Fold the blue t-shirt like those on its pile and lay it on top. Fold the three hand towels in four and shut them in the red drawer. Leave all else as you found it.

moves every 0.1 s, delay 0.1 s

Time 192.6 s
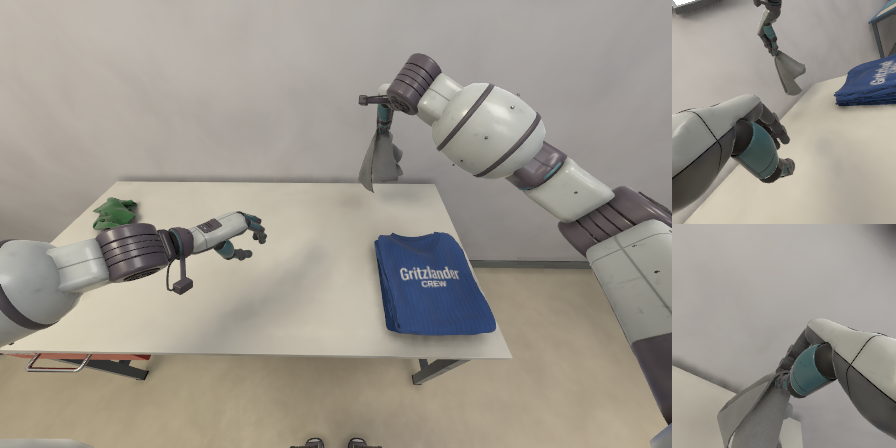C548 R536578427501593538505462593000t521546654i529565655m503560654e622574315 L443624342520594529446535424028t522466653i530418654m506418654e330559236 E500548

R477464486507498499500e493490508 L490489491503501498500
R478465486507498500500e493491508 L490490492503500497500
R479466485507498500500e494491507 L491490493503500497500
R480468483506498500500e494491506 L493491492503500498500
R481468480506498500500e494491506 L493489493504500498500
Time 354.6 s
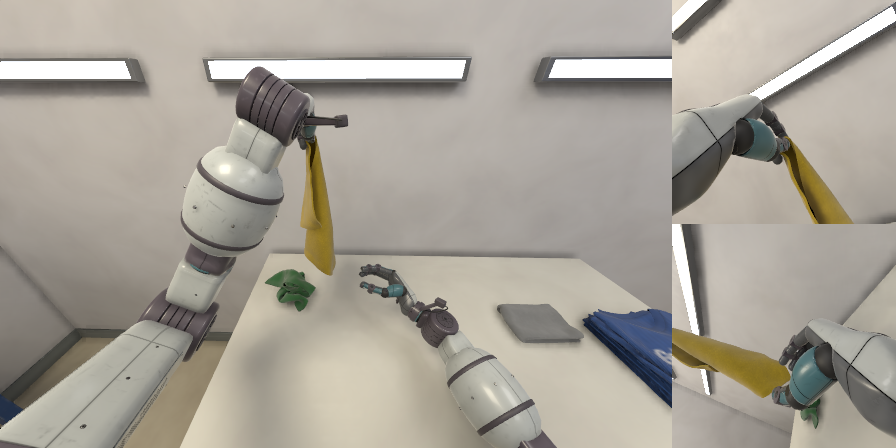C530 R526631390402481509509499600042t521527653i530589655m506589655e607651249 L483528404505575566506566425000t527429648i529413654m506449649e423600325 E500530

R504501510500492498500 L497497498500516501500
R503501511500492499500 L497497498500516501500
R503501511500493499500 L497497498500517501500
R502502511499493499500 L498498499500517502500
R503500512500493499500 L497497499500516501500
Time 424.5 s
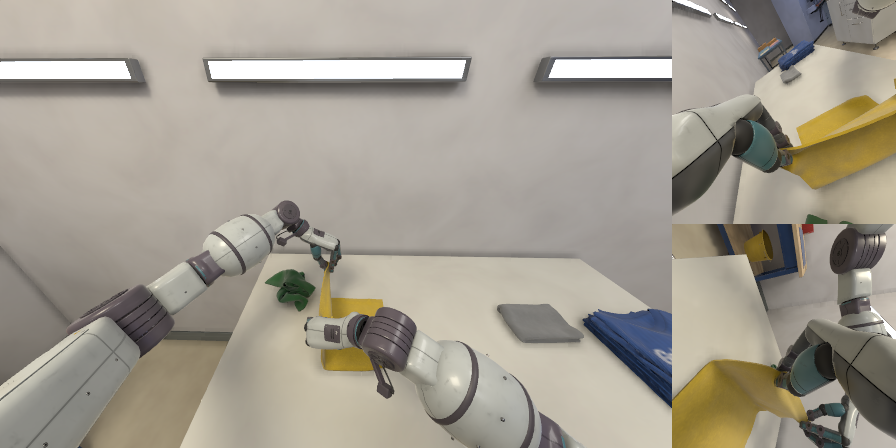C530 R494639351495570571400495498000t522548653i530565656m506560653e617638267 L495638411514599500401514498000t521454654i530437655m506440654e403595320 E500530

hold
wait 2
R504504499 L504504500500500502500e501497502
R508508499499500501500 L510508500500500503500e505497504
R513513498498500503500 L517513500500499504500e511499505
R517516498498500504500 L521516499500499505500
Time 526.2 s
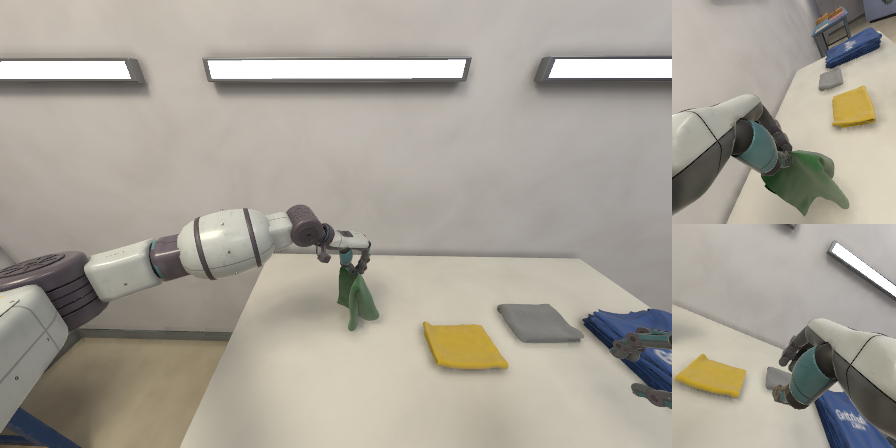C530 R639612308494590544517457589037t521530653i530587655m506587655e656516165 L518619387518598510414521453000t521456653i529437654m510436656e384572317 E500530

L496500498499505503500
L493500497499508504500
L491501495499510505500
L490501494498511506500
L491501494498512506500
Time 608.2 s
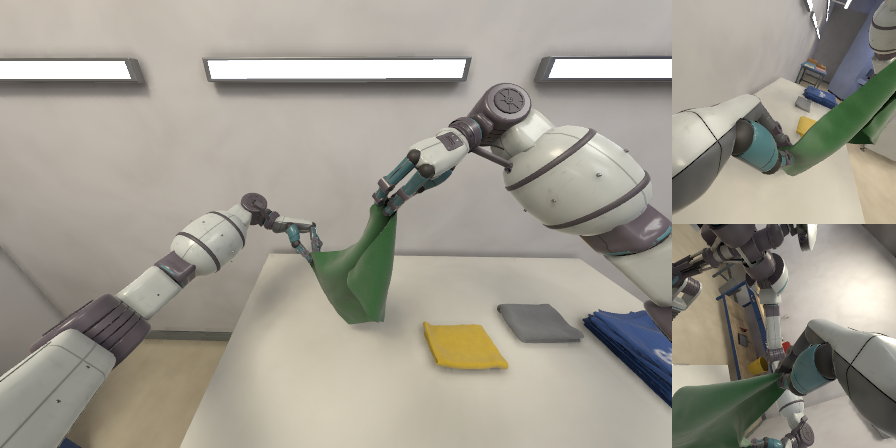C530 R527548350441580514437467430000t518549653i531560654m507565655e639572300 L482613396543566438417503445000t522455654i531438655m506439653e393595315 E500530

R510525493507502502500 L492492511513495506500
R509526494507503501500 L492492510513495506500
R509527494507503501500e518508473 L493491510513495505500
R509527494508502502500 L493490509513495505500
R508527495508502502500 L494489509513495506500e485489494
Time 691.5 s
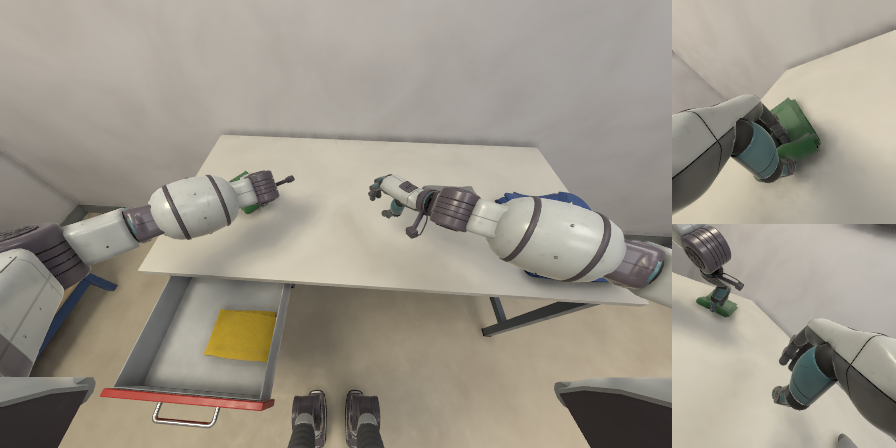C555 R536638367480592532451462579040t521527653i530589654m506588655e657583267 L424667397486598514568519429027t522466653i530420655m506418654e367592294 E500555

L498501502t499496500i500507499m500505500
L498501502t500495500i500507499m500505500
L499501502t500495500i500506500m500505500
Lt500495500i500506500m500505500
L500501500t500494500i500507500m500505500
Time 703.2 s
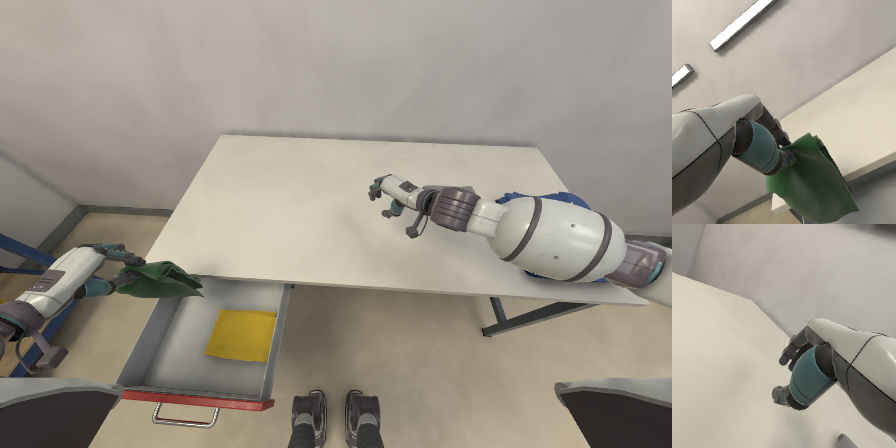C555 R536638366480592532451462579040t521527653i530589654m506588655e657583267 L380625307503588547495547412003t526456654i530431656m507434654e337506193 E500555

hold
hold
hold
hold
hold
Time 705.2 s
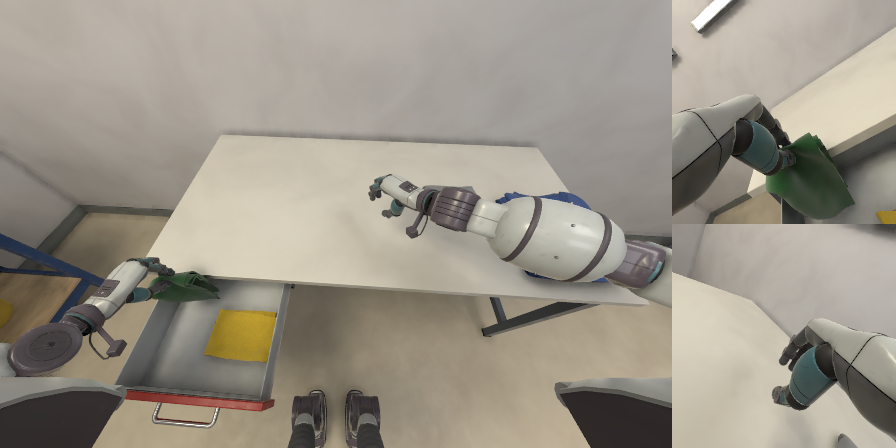C555 R536638366480593532451462579040t521527653i530589654m506588655e657583267 L379654312503590544495544411003t526456654i530431656m507434654e329527210 E500555

L500520493
L499519488
L499518485
L499517485499500500500
L499517485
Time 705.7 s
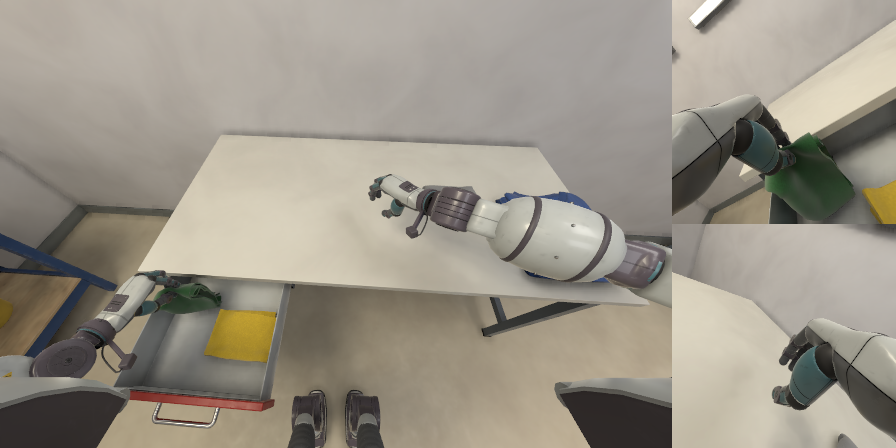C555 R536638366480592532451462579040t521527653i530589654m506588655e657583267 L379665306503590544494544411003t526456654i530431656m507434654e328533215 E500555

L499517485
L499517485499500500500
L500517485
L499516485499500500500
L499517484498500501500
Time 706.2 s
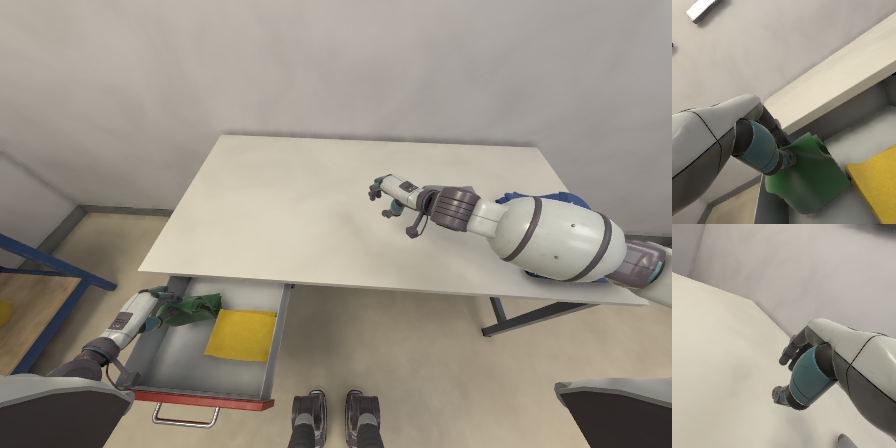C555 R536638366480592532451462579040t521527653i530589654m506588655e657583267 L378674298503590543494543410003t526456654i530431656m507434654e328538218 E500555

L499517485497499501500
L499516486497500500500
L499516485496500500500
L499516485496500500500
L499516485497500500500
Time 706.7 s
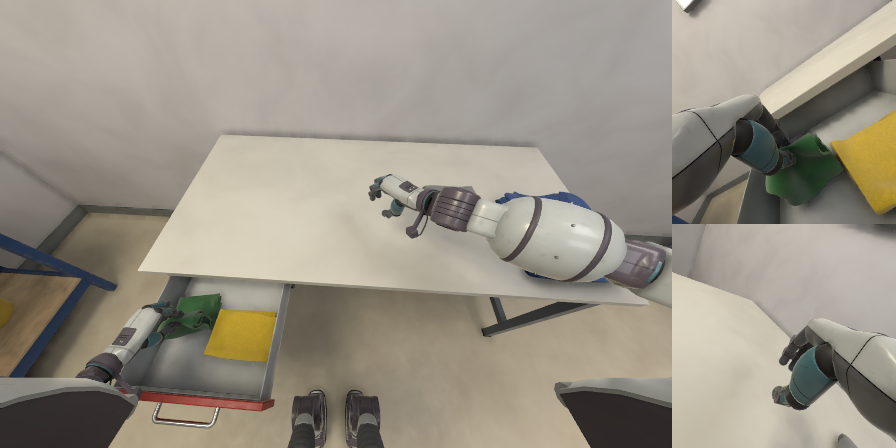C555 R536638366480592532451462579040t521527653i530589654m506588655e657583267 L378683290502592538495538408003t526457654i530431656m507434654e328542221 E500555

L499516485497500500500
L499517485496500501500
L500517486495500501500
L500516486494500500500
L499516485494500500500
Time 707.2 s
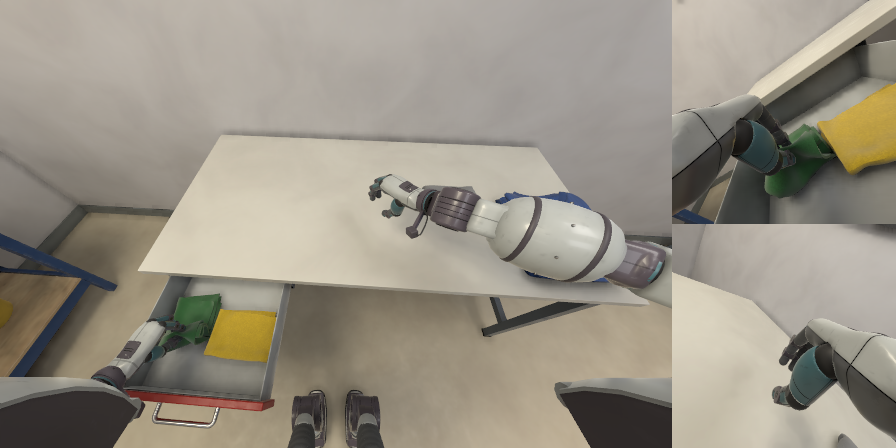C555 R536638366480592532451462579040t521527653i530589654m506588655e657583267 L378692282502595532494532405003t526457654i530432656m507435654e328547223 E500555

L499515484495500501500
L499515484495500501500
L499514485495500500500
L499510487495500500500
L499506490
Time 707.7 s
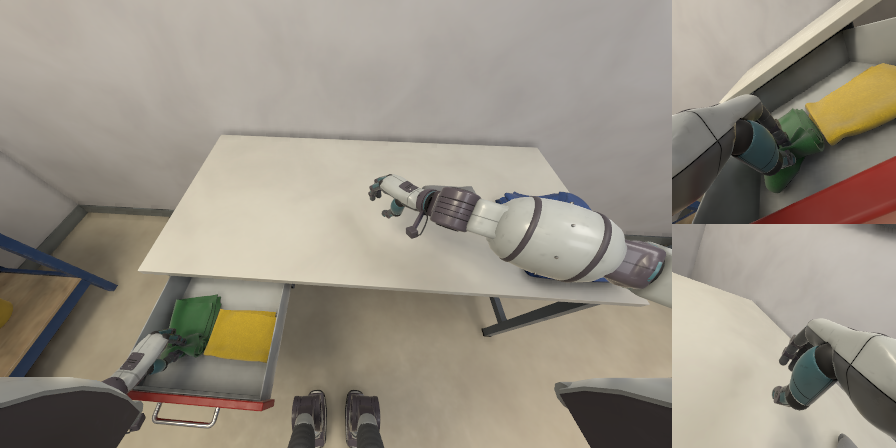C555 R536638366480592532451462579040t521527653i530589654m506588655e657583267 L377700273501597523494523403003t526457654i530432656m507435654e328550224 E500555

L500503494498500500500
hold
hold
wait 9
L500501499499500500500t499470488i499521491m500504497
L500501499498500500500t497494496i500497499m499489500
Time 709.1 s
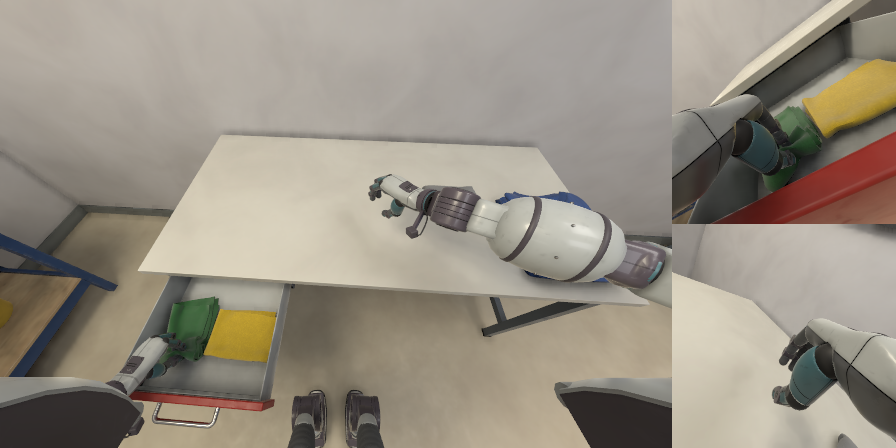C555 R536638366480592532451462579040t521527653i530589654m506588655e657583267 L377701271501598521494521402003t526457654i530432656m507435654e328551224 E500555

L500500499497500500500t496514499i500481500m499478501
L499500499t495520500i500478499m500481500
L499500499498500500500t496522500i500479498m500481500
L500501499498500500500t499510500i500490498m500491500
L501500499498500501500t500502500i500498500m500496501
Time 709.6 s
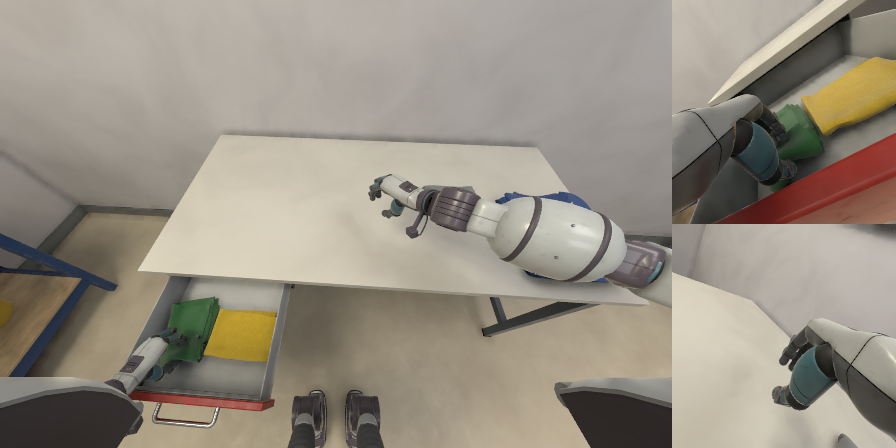C555 R536638366480592532451462579040t521527653i530589654m506588655e657583267 L376702270501599517494517402043t521475653i530410655m506412654e328549224 E500555

L500500499498500501500
L500500499498500500500t500498500m500501500
L500501499498500500500i500501500
L500501498498500500500
L500500499498500500500
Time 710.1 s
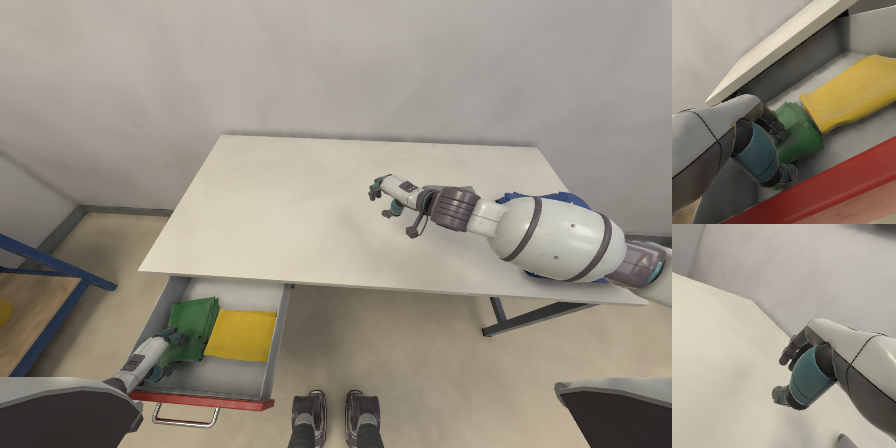C555 R536638366480592532451462579040t521527653i530589654m506588655e657583267 L377702269501599513494513401048t521476653i530408655m506408655e328549223 E500555

L500500499498500500500
hold
hold
hold
L500494499
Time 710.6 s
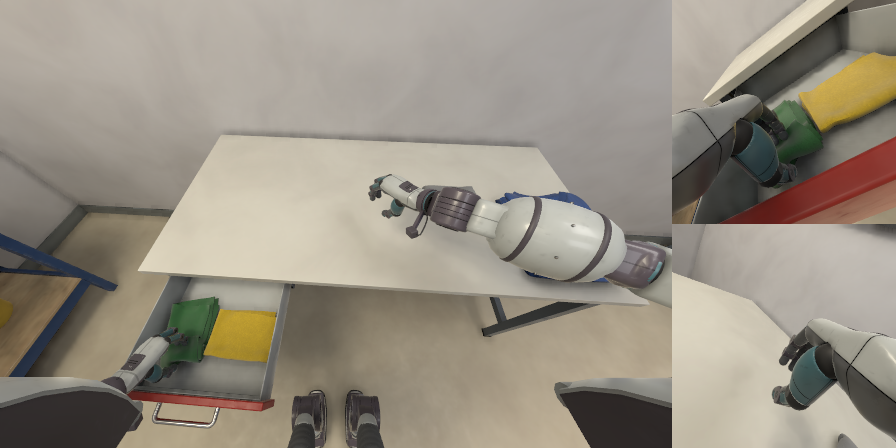C555 R536638366480592532451462579040t521527653i530589654m506588655e657583267 L377702269501599511494511401047t521476653i530408655m506408654e328548223 E500555

L500487499
L500479499
L500475499
L500473501502501500500e500475484
L501473502503502499500
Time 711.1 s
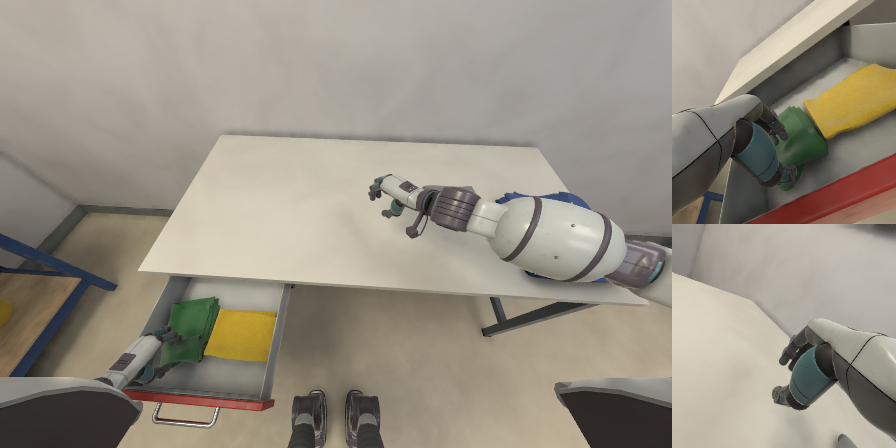C555 R536638366480592532451462579040t521527653i530589654m506588655e657583267 L377692268500599511494511401047t521476653i530408655m506408654e328540220 E500555

L502474505504502499500
L503474507504502499500
L504475511504502500500
L504476512504502500500
L504480511503502499500
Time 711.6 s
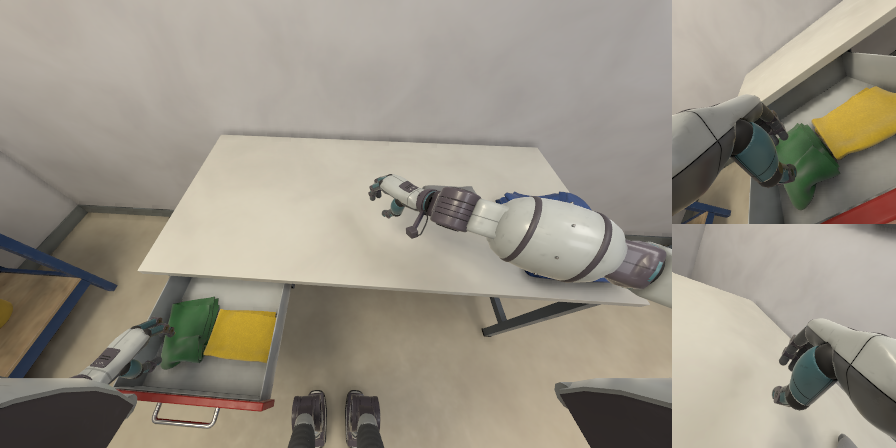C555 R536638366480592532451462579040t521527653i530589654m506588655e657583267 L378678272501598518491518402047t521476653i530408655m506408654e329529212 E500555

L502486509502501499500
L502493505
L500498502501500500500
hold
hold
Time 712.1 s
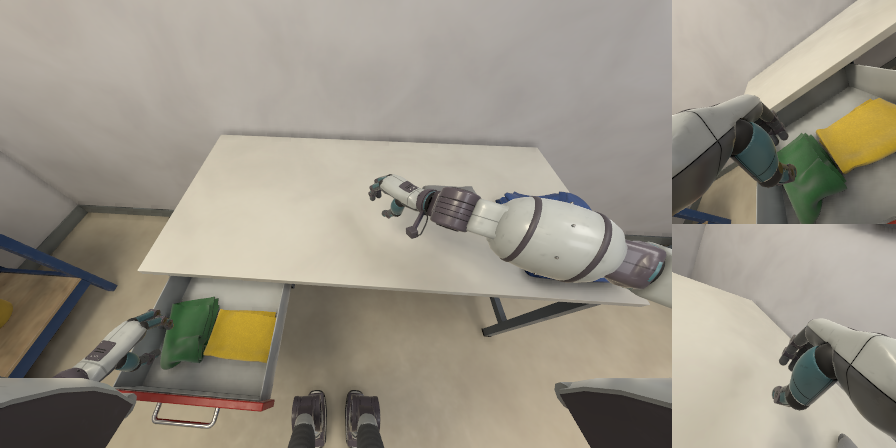C555 R536638366480592532451462579040t521527653i530589654m506588655e657583267 L379673275502598521489521403047t521476653i530408655m506408654e330525210 E500555

R503500501t500498500i500502500m500503500 L505495507502501500500i500501500
R507500501499501499500t500497500 L510490515503502499500m500501500
R512500501499502499500 L516484523505502499500
R514500501499503500500 L520480529506502499500
R516500502499503500500 L524478531507503499500
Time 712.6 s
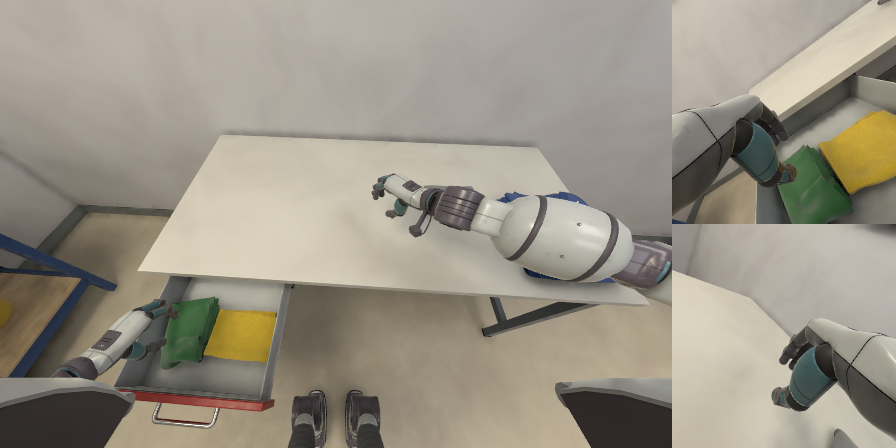C555 R540638367481593532453463580045t521525653i530591654m506591655e658582266 L384668283504596526487527404046t521476653i530409655m506409654e330525210 E500555

R516500502499503499500 L524479530507503499500
R516500502499503499500 L525481530508502499500
R517500502499503500500 L526483529508502498500
R518500503499502500500 L527487527506503498500
R518499502499502499500 L528489526505503499500
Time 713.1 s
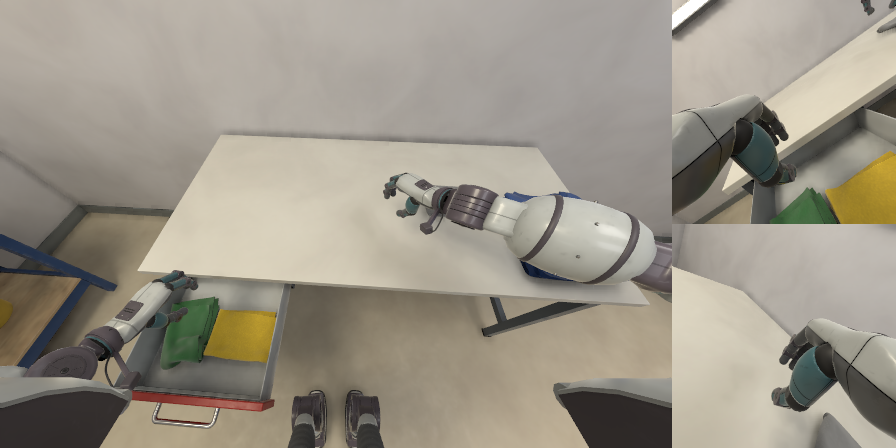C555 R549638368484594531457465583046t521525653i530591654m506591655e661578262 L398657300507592538484539409046t521476653i530409655m506409654e329529213 E500555

R518499502499503499500 L530490526
R519500503499502500500 L531490526501502500500
R520501503499502500500e506487493 L533491525
R521500503499502500500 L534491524499501500500
R521500503499502500500 L535492524499501500500
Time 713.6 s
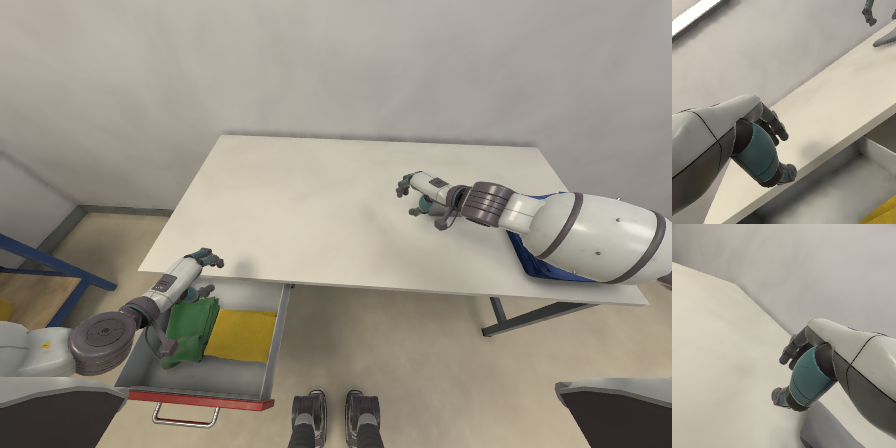C555 R559638369486594530460467585046t521525653i530591654m506591655e664573258 L415652314509591540481541411046t521476653i530409655m506409654e328540222 E500555

R522502503499502500500 L536492523499502499500
R522501503499502500500 L537492523
R523500503498502500500 L538492523499502500500
R524500504499502500500 L539493522e508530535
R523501504499502500500 L539493522500501500500e510529538
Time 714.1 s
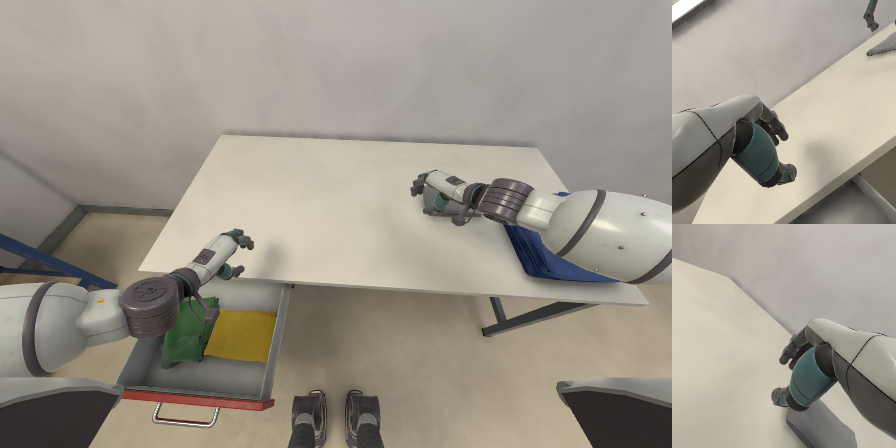C555 R572639371487595528463469588046t521525653i530591654m506591655e666568254 L435648327510592537478539410046t521476653i530409655m506409654e330556236 E500555

R523502503499502500500 L540493521500501500500e513529539
R523501504499502500500 L541494520499502500500e515528540
R523501504499502500500 L541494520499502500500
R522502503498502500500 L541496520
R522500503499502500500 L541495520500501500500
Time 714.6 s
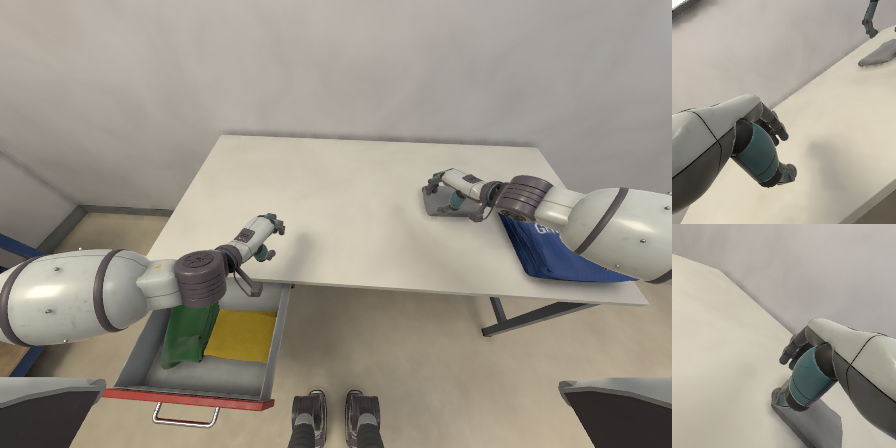C555 R584639373487596527467471590046t521525653i530591654m506591655e669563249 L457645338511593535476537410046t521476653i530409655m506409654e337571257 E500555

R522501503499502500500 L542496519499502500500e526522542
R521502503499502500500 L542496518e527520542
R521501504499502500500 L542496518499501500500e529519541
R519503503499502500500 L542499517499501500500e531519539
R519500504499502500500 L541498517499502499500e532516536
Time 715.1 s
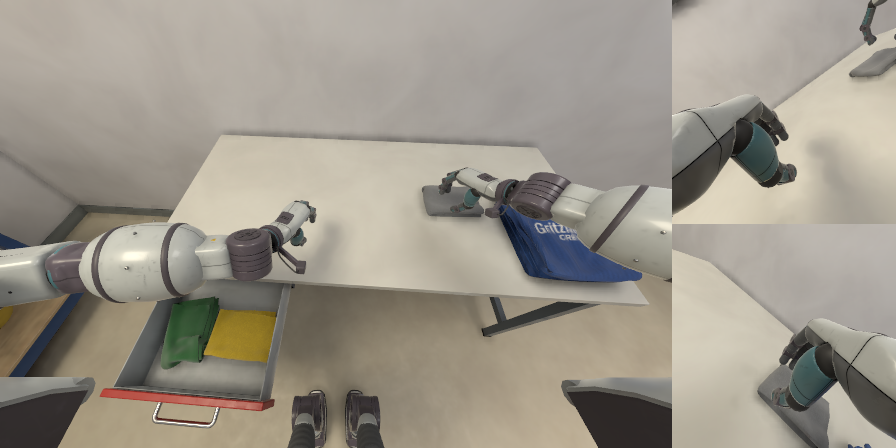C555 R595640374488596525470472591046t521525653i530591654m506591655e670559247 L480643348512594533474535410046t521476653i530409655m506409654e352584280 E500555

R517502502499502500500 L541498516e533515534
R516502502499502500500 L540499515499501500500e535514533
R516501502499502499500 L541499515e537513532
R516502502 L541500515499500501500e539512530
R515502503499501500500 L541500515499500501500e540511529
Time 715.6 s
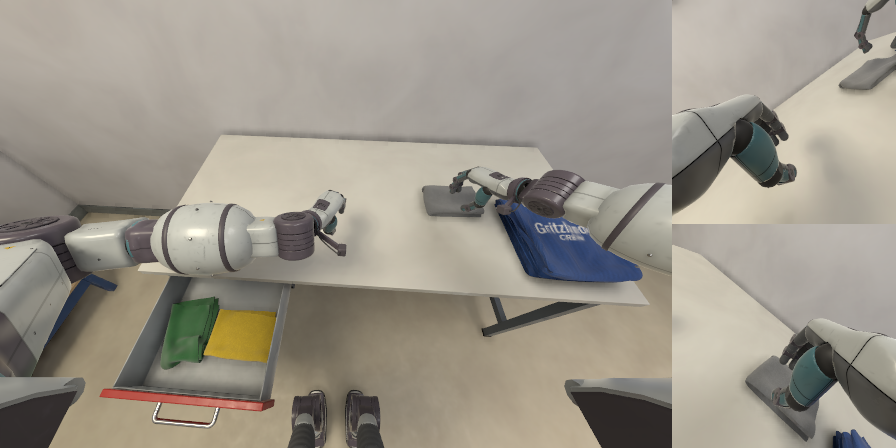C555 R605641376490597524473474593046t521525653i530591654m506591655e670557245 L502643356513594531472533410046t521476653i530409655m506409654e370591299 E500555

R515502503499501500500 L541500515499500501500e540509527
R514504502499501499500 L541502515499500501500e541509525
R514503502500502499500 L542500515499500501500e541507524
R514504502 L541501513498500501500e542506521
R514504502500501499500 L542502513e542506519
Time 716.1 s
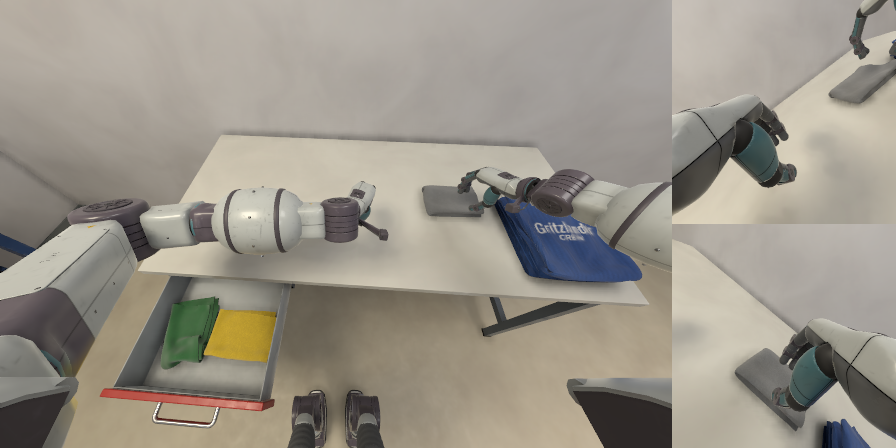C555 R612643377491597523475476594046t521525653i530591654m506591655e671556244 L525644364511595528471530409046t521476653i530409655m506409654e393596313 E500555

R514503503499502499500 L542502514499500500500e542504518
R513505502 L542504512499500501500e543505516
R512504502 L542502512499500501500e543503514
R513504502500501499500 L543503512e543502512
R512505502500502499500 L543504512499500500500e544502510
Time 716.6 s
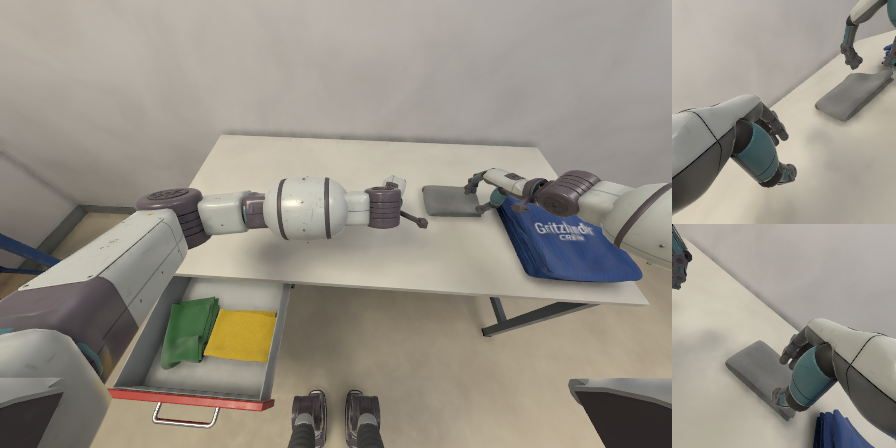C555 R620645378492597522477477594046t521525653i530591654m506591655e671556244 L548645371509596525471526408046t521476653i530409655m506409654e416599323 E500555

R511506502499502499500 L543505511499500501500e544502508
R511505502 L543504511499500501500e544501506
R511505502 L543505511499500500500e544500505
R510506501500501500500 L543505510499500500500e544500503
R510506501499502499500 L544506510499500500500e545500501
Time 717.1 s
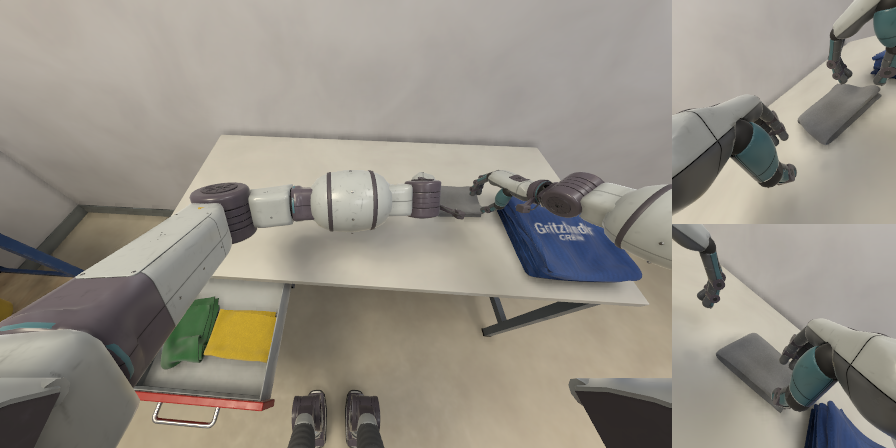C555 R626648379494598521478478595046t521525653i530591654m506591655e671556244 L571648377507597522471523407046t521476653i530409655m506409654e441599327 E500555

R510505502499502499500 L544505510499500500500e546498499
R509505502 L542506509499500501500e545497498
R507504502500501500500 L534505507e537498497
R505504501 L525505504500500500500e526499496
R502501500500501499500 L512502502
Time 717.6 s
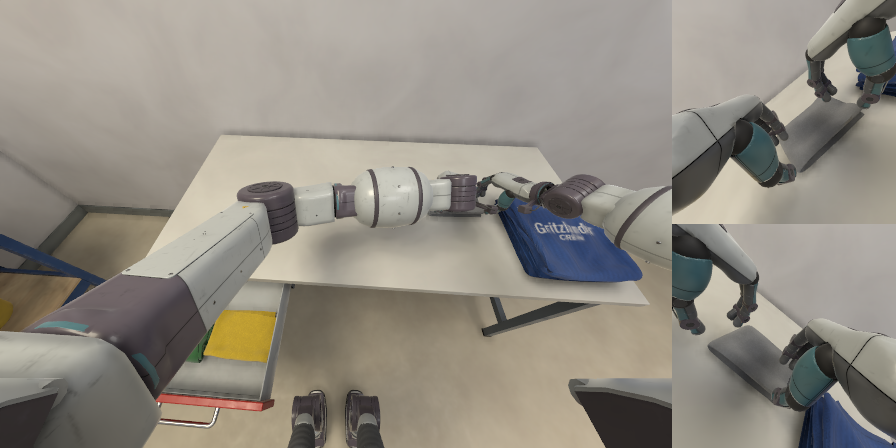C555 R630651380495598520481479596046t521525653i530591654m506591655e670557245 L592651382505598519471520407046t521476653i530409655m506409654e465598327 E500555

L503500501
R499500500
hold
hold
hold
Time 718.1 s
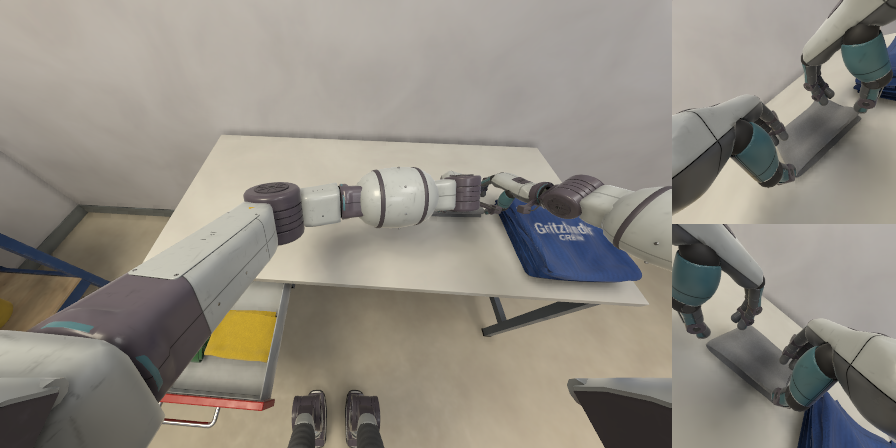C555 R631651380496598520482480596046t521525653i530591654m506591655e671557245 L594652382506598519471520407046t521476653i530409655m506409654e469598326 E500555

hold
L500500500
hold
L501500500
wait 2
R500503501 L499503501
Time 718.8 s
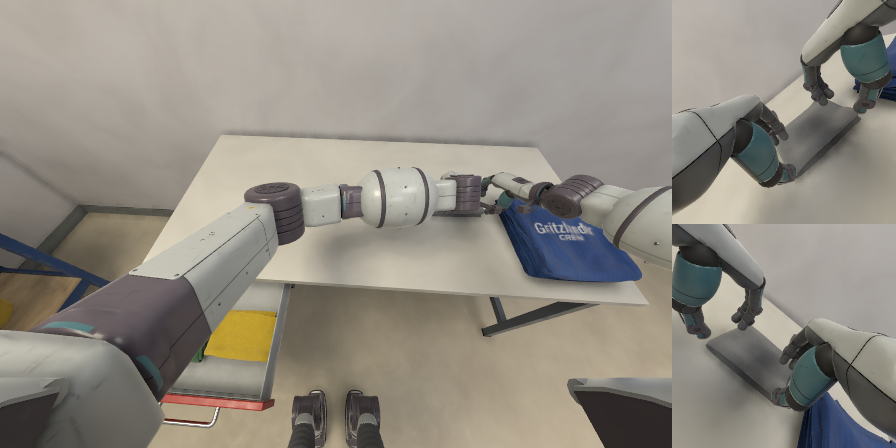C555 R631651380496598520482480596046t521525653i530591654m506591655e670557245 L595652382506598519471520407046t521476653i530409655m506409654e469598326 E500555

R499506502500499500500 L499507501
R498511502 L498511502
R499513503499499500500 L499513502499499500500
R499515503 L499515501
R499515503 L500515501
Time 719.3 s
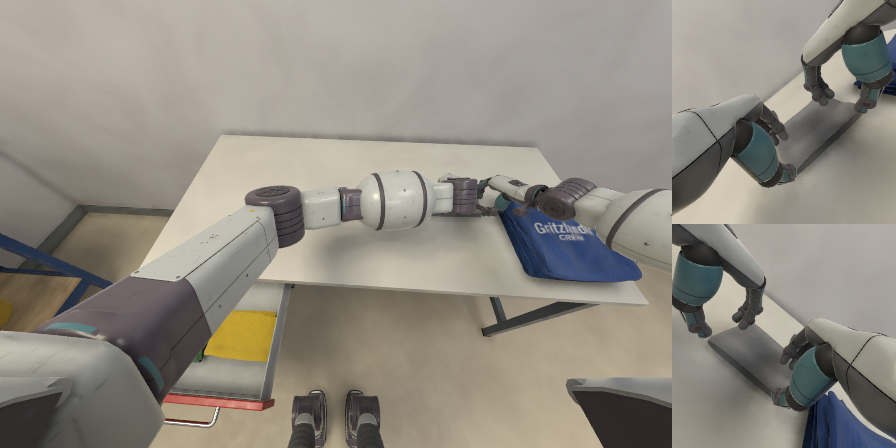C555 R631656381496598519480480596046t521525653i530591654m506591655e670559247 L594656383506598519471520406046t521476653i530409655m506409654e469600325 E500555

R499516501500499500500 L499515501500499500500e501504498
R500514501 L499514500
R499514501 L499515500499499500500
R500514501499499500500 L500515501
R500512500 L500512500
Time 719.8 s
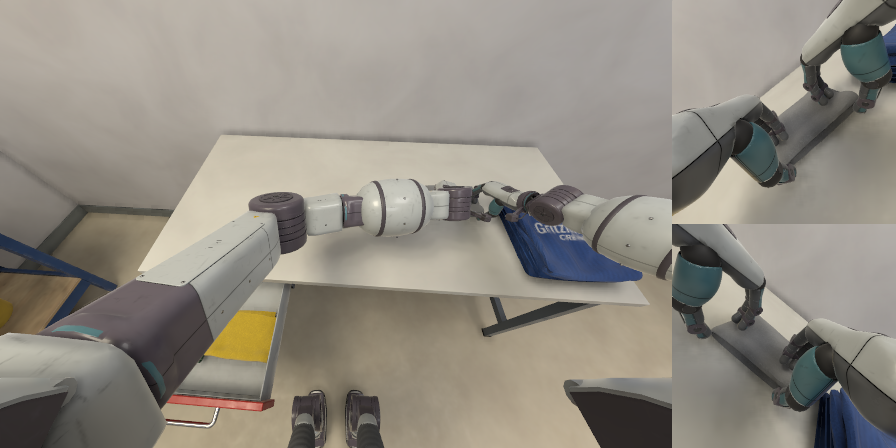C555 R630663382496598519479480596046t521525653i530591654m506591655e668563250 L593664383505598518473519406046t521476653i530409655m506409654e470602323 E500555

R500508500500500500500 L500508500
R500505500 L500504500
hold
Ri499501501 Lm500499500
hold
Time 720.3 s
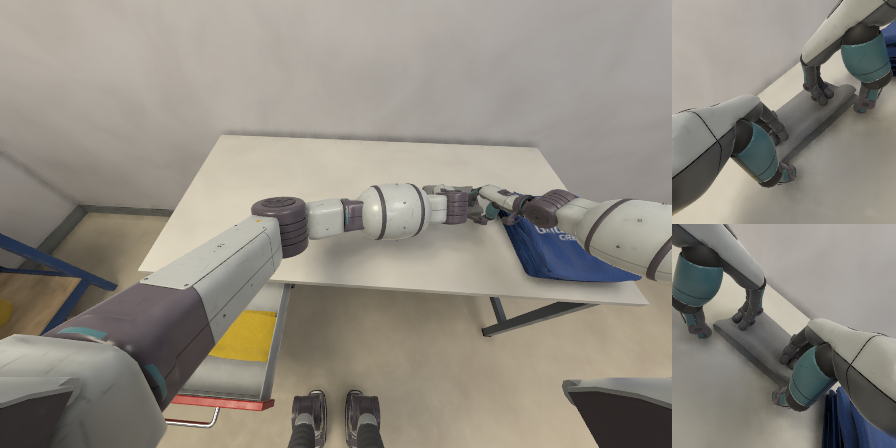C555 R630667382495598518479481596046t521525653i530591654m506591654e668565252 L594668383506598518473519406046t521476653i530409655m506409654e471604322 E500555

Rt500502500i499500500m500498500 Lt500499500i500502500m500502500
R500501501t500505500i500496500m500495500 L500501501t500495500i500506500m500505500
R500501502i500494500 L500501502
R500501503t500504500m500495500 L501500503501500500500t500496500i500506500m500505500
R500501503501500500500t500504500i500494500m500495500 L501500503t500496500i500506500m500505500
R500501502i500494500m500495500 L501501502501500500500i500506500m500505500
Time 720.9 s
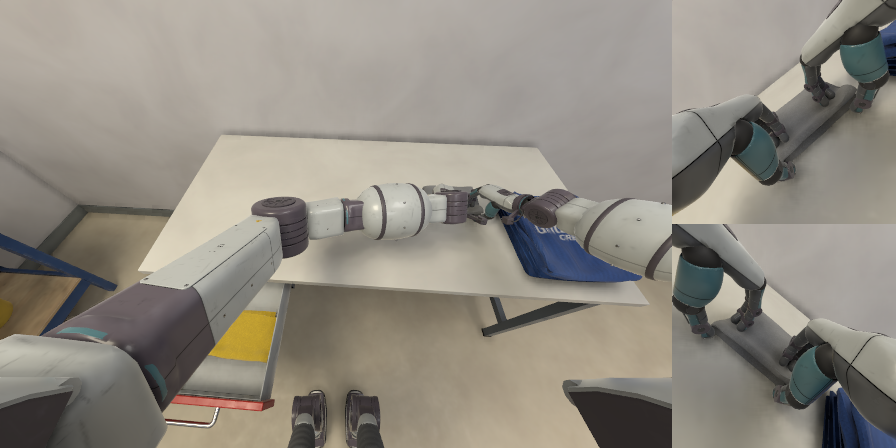C555 R630667383495598519478481596037t521529653i530587655m506587654e668565252 L594667384506598518473519406037t521471653i530414655m506413654e471604322 E500555

R500501501502500500500t500503500i500494500m500495500 L501501502502500500500t500496500i500507499m500505500
R500501502503500500500t500504500i500493499m500495500 L501501502503500500500t500496500i500507499m500505500
R500501502503500500500t500504500i500493499m500495500 L501501502503500500500t500496500i500507499m500505500
R500501502503501500500t500504500i500493500m500495500 L501501501504500500500t500496500i500505500m500505500
R500501501504501500500t500504500m500495500 L501501501504500500500t500496500i500505500m500505500e500499500
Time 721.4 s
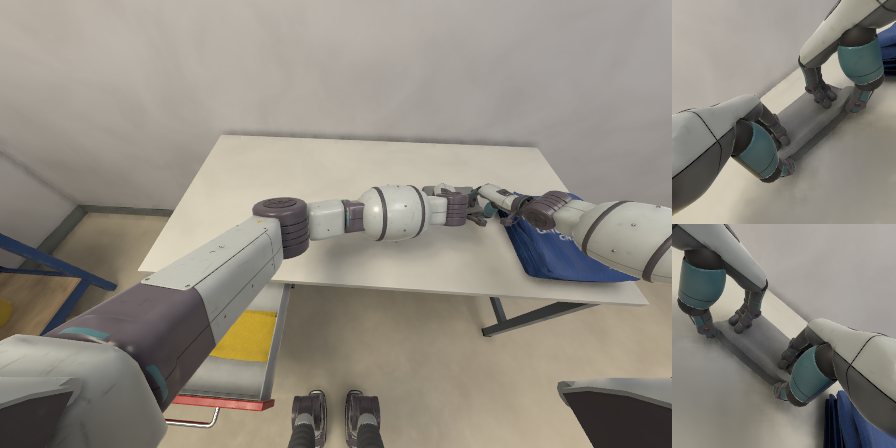C555 R629667384495597523478476595024t521535653i530578655m506580655e667566251 L594667385506597523473523407024t521466653i530422655m506421654e471604321 E500555

R500502501505500500500t500504500i500494500m500495500 L501501501504500500500t500495500i500505500m500505500e500499500
R500501501505500499500t500504500i500493499m500494500 L501500502505500500500t500495500i500506500m500505500e500500499
R500502502505500499500t500505500i500492499m500494499 L501502502505500500500t500495500i500506500m500505500e501502499
R500502502504500500500t500505500i500493499m500494499 L501501502504500500500t500494500i500507500m500506500e501502499
R501502501t499506499i500493499m500494499 Lt499494499i500507499m500506499e500501499
